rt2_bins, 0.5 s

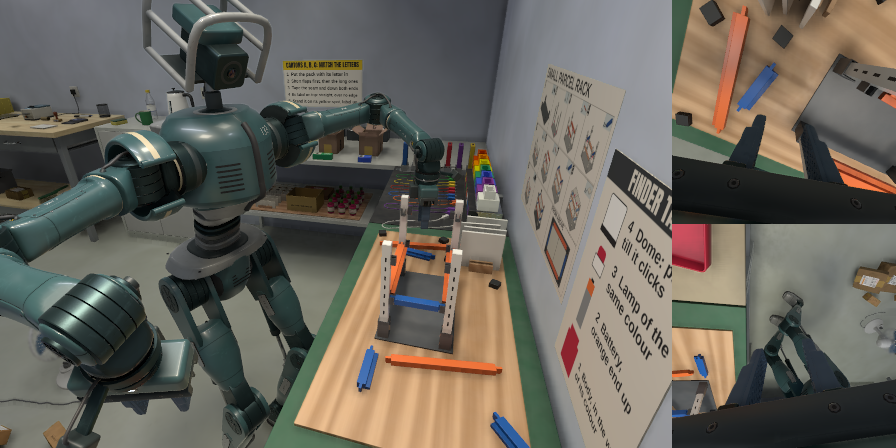R 423 -442 238, -27 23 -94, -74 -67 5, 41. L 417 364 158, -1 0 -100, 55 -84 -1, 41. Base. Camera 799 -570 645, -54 72 -45, 81 59 -3

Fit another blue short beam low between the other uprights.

0 128 128 128 128 128 128 160 104 153 75 128 126 55 161 128 128 128
